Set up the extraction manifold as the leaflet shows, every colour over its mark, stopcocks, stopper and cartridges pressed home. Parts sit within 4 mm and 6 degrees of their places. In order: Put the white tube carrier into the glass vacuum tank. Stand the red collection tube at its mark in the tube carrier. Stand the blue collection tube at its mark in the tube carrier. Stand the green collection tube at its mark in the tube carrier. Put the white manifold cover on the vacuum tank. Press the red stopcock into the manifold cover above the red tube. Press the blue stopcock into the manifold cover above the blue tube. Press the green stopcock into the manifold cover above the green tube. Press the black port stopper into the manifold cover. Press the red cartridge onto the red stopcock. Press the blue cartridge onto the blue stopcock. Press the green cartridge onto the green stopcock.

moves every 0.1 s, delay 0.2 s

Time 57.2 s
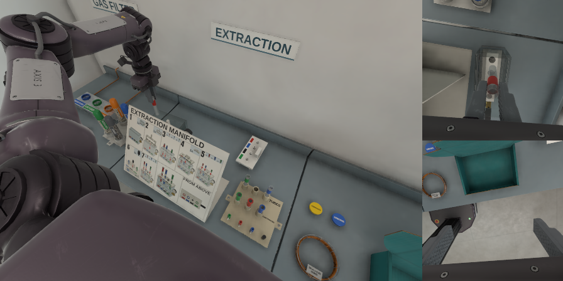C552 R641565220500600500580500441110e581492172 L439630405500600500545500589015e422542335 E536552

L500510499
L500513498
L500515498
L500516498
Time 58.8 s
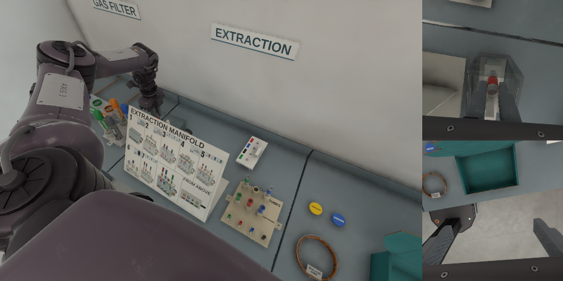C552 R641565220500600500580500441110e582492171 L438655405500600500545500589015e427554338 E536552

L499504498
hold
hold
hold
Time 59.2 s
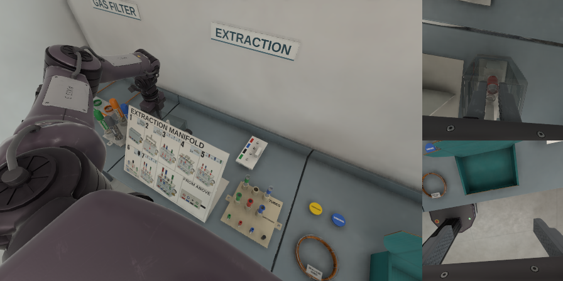C552 R641565220500600500580500441110e582492171 L438658405500600500545500589015e427555338 E536552

L500499499500500500510
L500499499500500500509
L500499498
hold
hold
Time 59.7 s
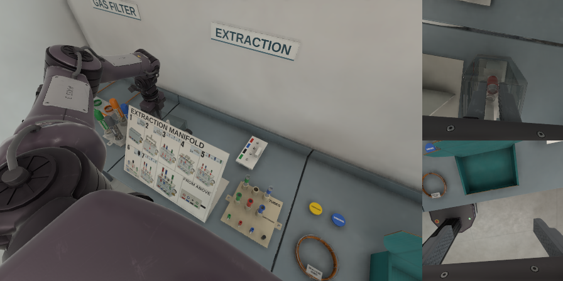C552 R641565220500600500580500441110e582492171 L438658405500600500545500589015e428555338 E536552

hold
hold
L500497499
L500493499
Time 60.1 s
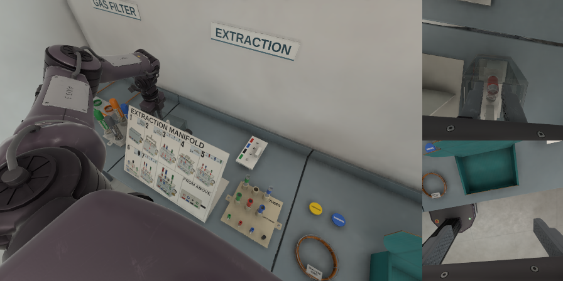C552 R641565220500600500580500441110e582492171 L438658405500600500545500589024e428555338 E536552

L500483498
L500474497500500500506
L504467496
L510463494
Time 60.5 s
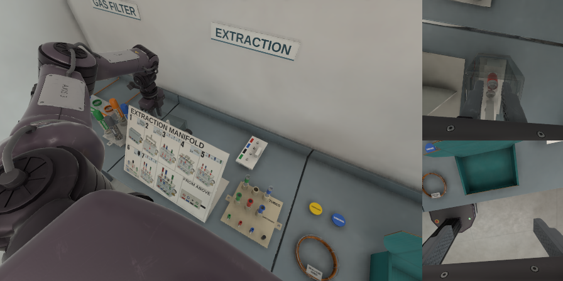C552 R641565220500600500580500441110e582492171 L439651405500600500545500589024e425552337 E536552

L524466487
L537473480500501500500
L546481475
L551488472e505493502
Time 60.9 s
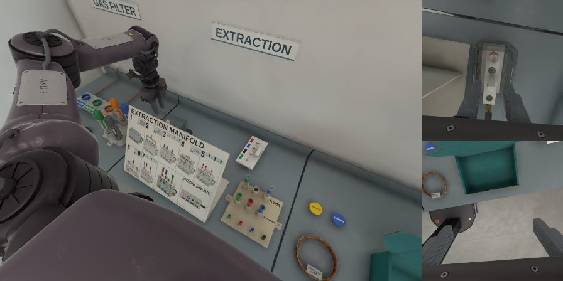C552 R641565220500600500580500441110e582492171 L449637400500600500545500589030e420547335 E536552

L554494471499501500500e512494506
L555498471e516497508
L553500470500501499500e519499509
L552500469500501499500e521497509
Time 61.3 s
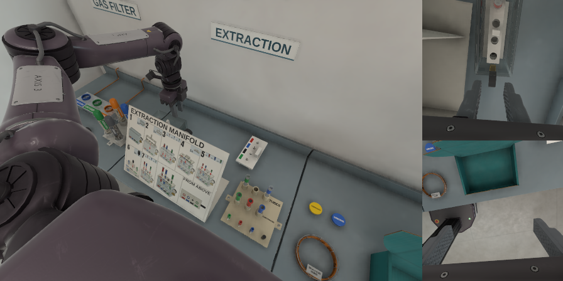C552 R641565220500600500580500441110e582492172 L472634388500600500546500589030e423545336 E536552

L552500467
L551500465500501500500e529494510
L549501464500502500500e531491509
L548501463
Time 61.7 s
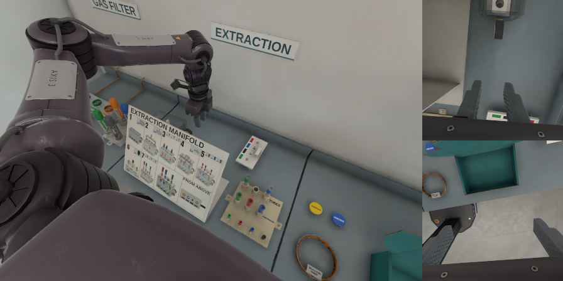C552 R641565220500600500580500441110e581492171 L496634373500600500548500588030e433543340 E536552

L546500461
L545500459500501499500e537497505
L544501458e541491503
L542500457500501500500e544493501
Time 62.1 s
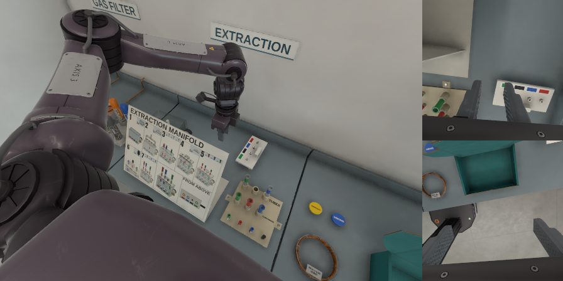C552 R641565220500600500580500441110e581492172 L516635356500600500549500587030e448541343 E536552

L541502456499501500500e545500499
L540504455499501500500
L540508456500501499500
L538513458500501499500
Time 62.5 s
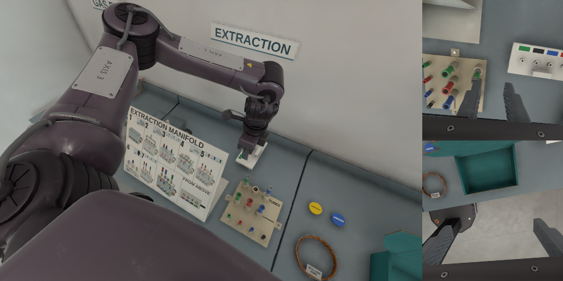C552 R641565220500600500580500441110e581492172 L535636337500600500550500586030e467540343 E536552

L532520464
L525526472e535516489
L515529483e525516491
L505529493
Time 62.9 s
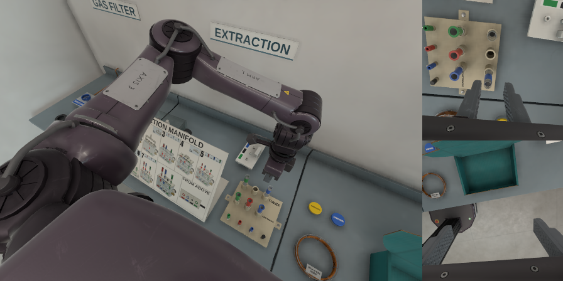C552 R640565220500600500580500441110e580492172 L550645321500600500551500586030e485546339 E536552

L500525498
L498520500
L498512500
L498506499
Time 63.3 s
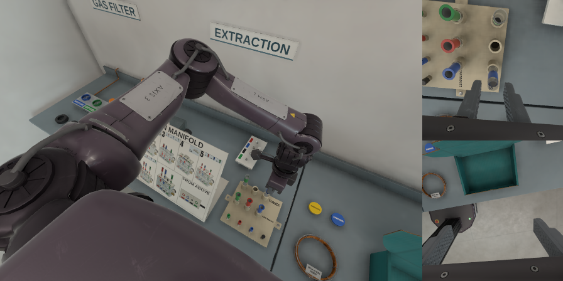C552 R640565220500600500580500441110e581492172 L552657319500600500551500586030e489553337 E536552

L499502500e502505499
Le499505500
hold
L498499500500501500500
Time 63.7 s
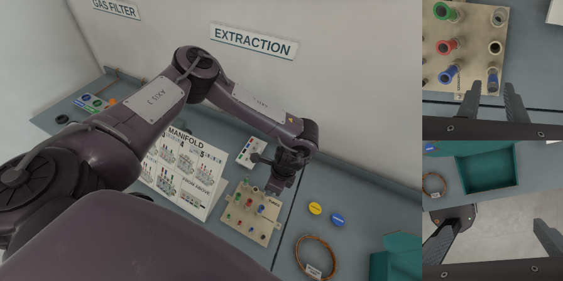C552 R640566220500600500580500441110e581492172 L552659319500600500551500586030e488556337 E536552

hold
hold
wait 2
L497500500
L497500501
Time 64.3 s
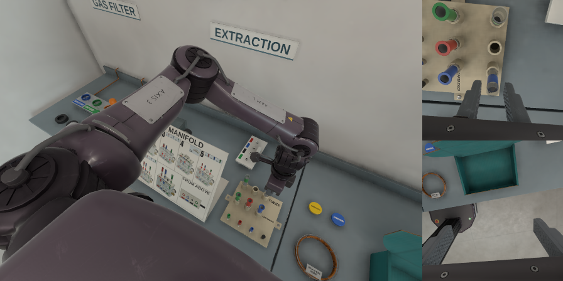C552 R640565220500600500580500441110e581492172 L552658319500600500552500586030e488555337 E536552

L497500501
hold
hold
hold
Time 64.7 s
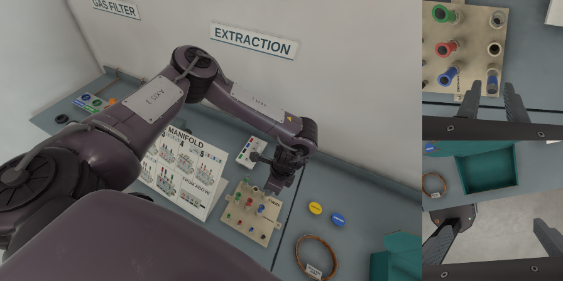C552 R640565220500600500580500441110e581492172 L552659319500600500552500586030e488555337 E536552

L499499499500500500495
hold
hold
L498499500500500500495
hold
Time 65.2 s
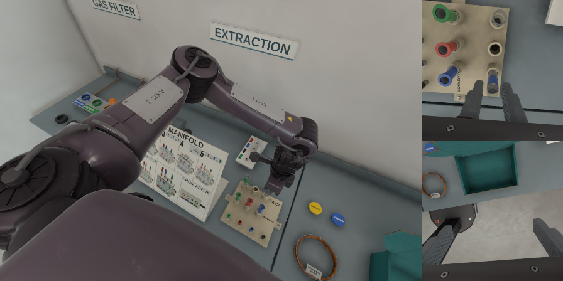C552 R640565220500600500580500441110e581492172 L552659319500600500552500586025e488555337 E536552

L499499500500500500495
L499500500
L499500500500500500495
hold
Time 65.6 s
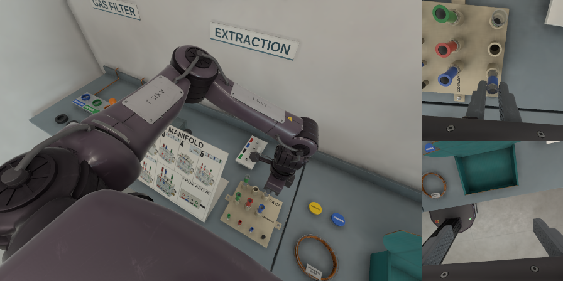C552 R640565220500600500580500441110e581492172 L552659319500600500552500586016e488555337 E536552

hold
L498499499500500499505
L498496499
L498490500
L498481500
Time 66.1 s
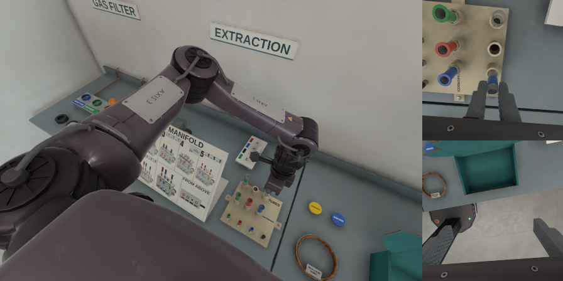C552 R640565220500600500580500441110e581492172 L552658319500600500552500586015e488555337 E536552

L498473500
L498466501e497479501
L492462505e493468501
L481459512500499500500e481466504
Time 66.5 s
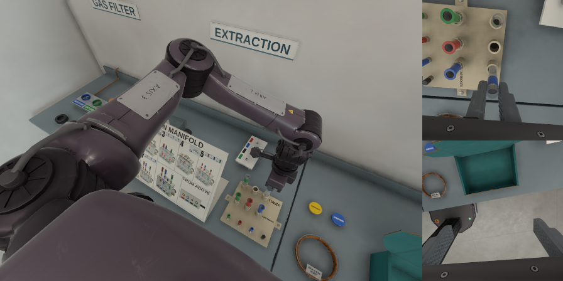C552 R640565220500600500580500441110e581492172 L551649319501600500552500586015e485549338 E536552

L470461521e469465505
L461466529e460469505
L454472533500499501500
L452478535
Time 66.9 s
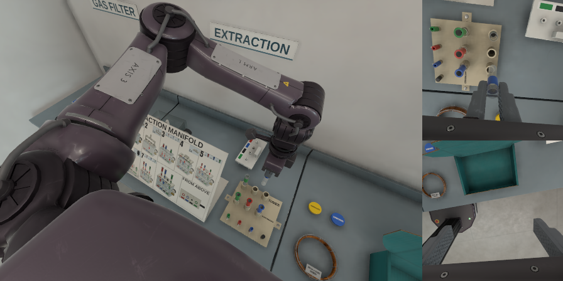C552 R640565220500600500580500441110e580492172 L542632326501600500551499586015e471533341 E536552

L452483535
L452486536500499500500e453495497
L451489536
L451491536500499500500
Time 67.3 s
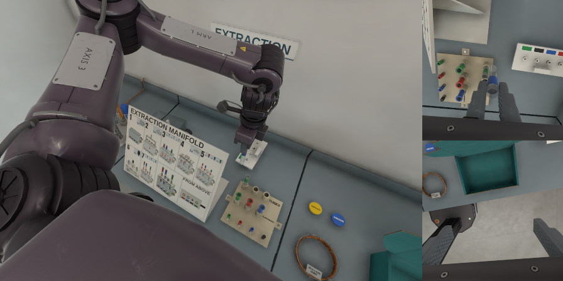C552 R641565220500600500580500441110e581492172 L522623342500600500550500587015e449530341 E536552

L450494537
L450498537501498501500e468505491
L450500537e473505491
L451501537500499500500e475507491
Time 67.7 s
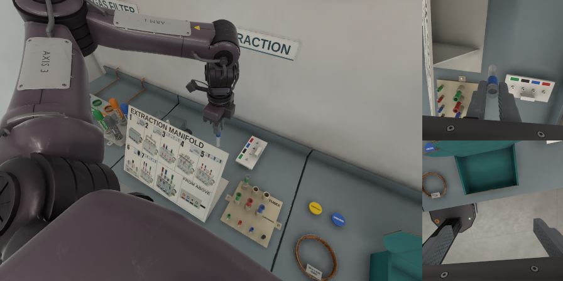C552 R641565220500600500580500441110e581492172 L500620359501600500549500587015e430532337 E536552

L451504537500499500500e479508492
L451506537e484510494
L451506536501499501500
L451508536
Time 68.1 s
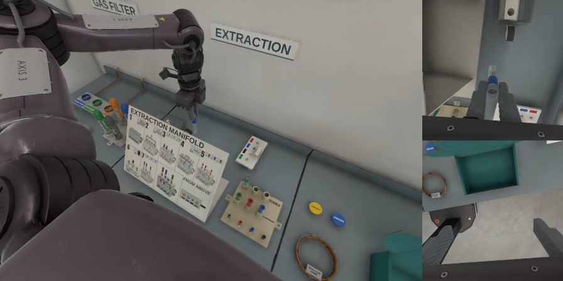C552 R641565220500600500580500441110e582492172 L479621376501600499547500588015e420536333 E536552

L453509535501499500500
L456509532
L463507528
L472505521
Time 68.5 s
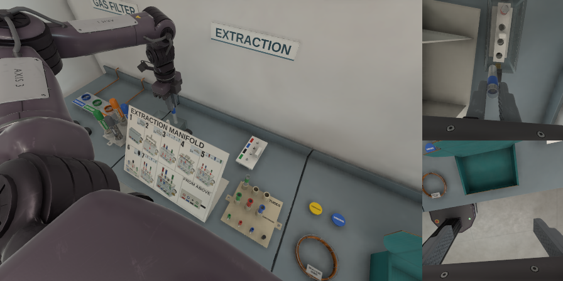C552 R641565220500600500580500441110e582492171 L458625392501600500545500589015e418540333 E536552

L482503513
L491501506
L497500501500499501500
hold
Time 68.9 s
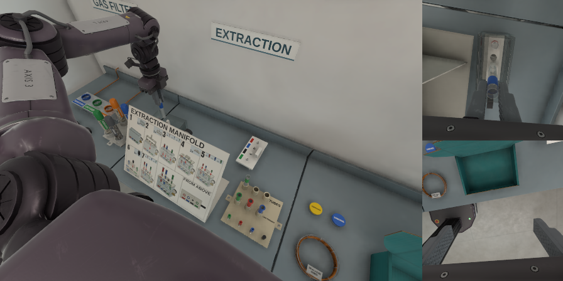C552 R641565220500600500580500441110e582492171 L447628401501600500546500589015e420540334 E536552

L500499498500500500500
hold
hold
hold
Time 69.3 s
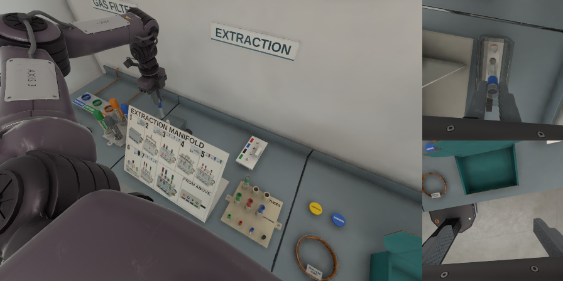C552 R641565220500600500580500441110e582492171 L446628401500600500545500589015e420540334 E536552

hold
L501498498
L502498498
hold
L500499498
hold
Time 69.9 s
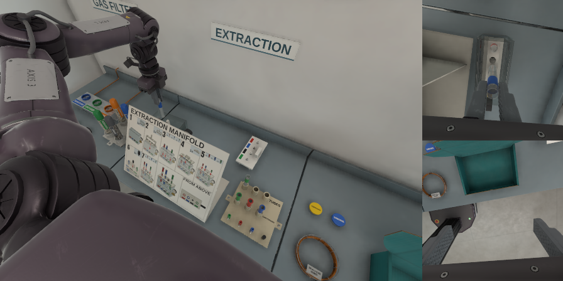C552 R641565220500600500580500441110e582492171 L447628401500600500545500589015e421540334 E536552

hold
L499504498
L499511498
L499517499
L500520499
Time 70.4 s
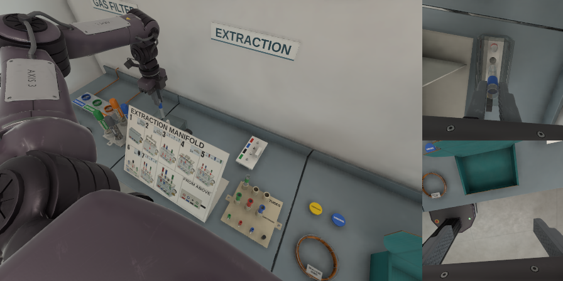C552 R641565220500600500580500441110e582492171 L446630401500600500545500589015e421541334 E536552

L500519499
L500518499
L500514499e504510503
L500510498e502510502
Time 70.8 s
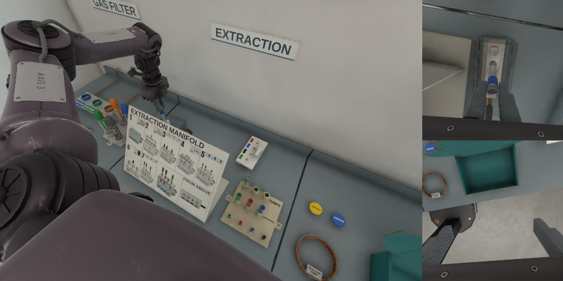C552 R641565220500600500580500441110e582492171 L446639401500600500545500589015e422544336 E536552

L499508498
L499508498
L500508498
L500508499
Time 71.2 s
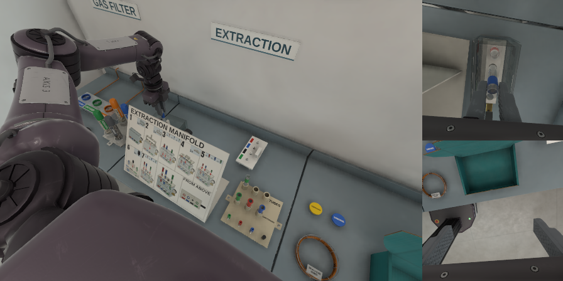C552 R641565220500600500580500441110e582492171 L446644401500600500545500589015e422547336 E536552

L500513499
L500518499
L500520498
L500518498
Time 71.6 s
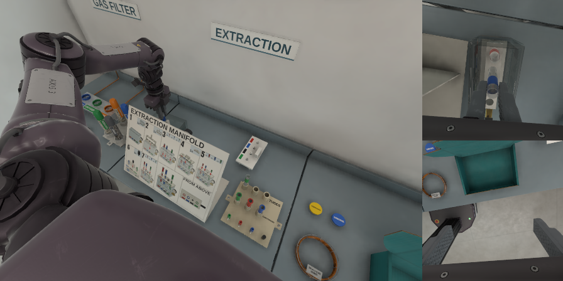C552 R641565220500600500580500441110e582492171 L446650401500600500545500589015e424550337 E536552

L500514499
L500510499
L500505498
hold
